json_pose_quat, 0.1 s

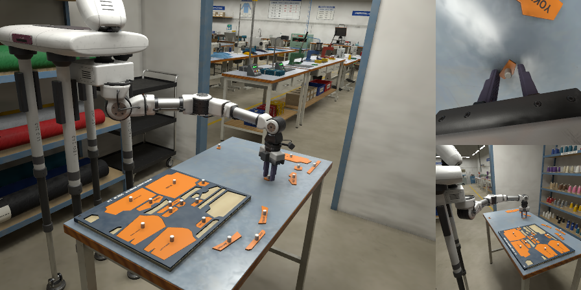R 852 251 19, -1 0 -100, 88 -47 0, 34. Base. Camera 1305 -954 622, -48 81 -35, 85 53 6
{"arm": {"position": [0.852, 0.251, 0.019], "rotation": [0.000, -0.859, -0.513, 0.004], "gripper": 0.034}, "base": [0.000, 0.000, 0.000]}

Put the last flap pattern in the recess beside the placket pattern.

{"arm": {"gripper": 0.000}}
